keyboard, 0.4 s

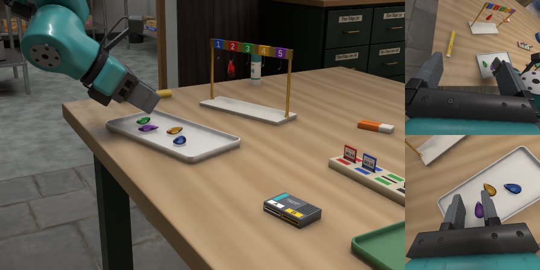R -99 240 853, 76 60 26, 32 1 -95, 31. L -266 105 999, 87 47 16, 33 -32 -89, 94. Camera 1103, 0 34 94, 100 0 0

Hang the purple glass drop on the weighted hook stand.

R> a4 f14 s3 k1 e1 j1
